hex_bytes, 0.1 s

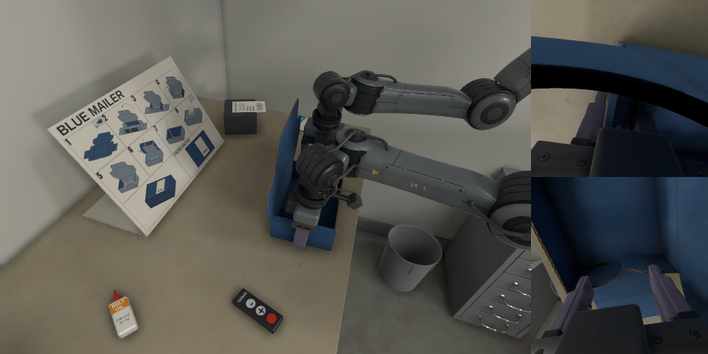R 153 508 642, 0 100 0, -95 0 32, 72. L 93 561 443, -6 100 4, 28 -2 96, 34. Base. Camera 582, 1 66 75, 100 -2 0

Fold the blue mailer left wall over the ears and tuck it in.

8008008008008008003B78097E57FA8167F7800FFF800800800
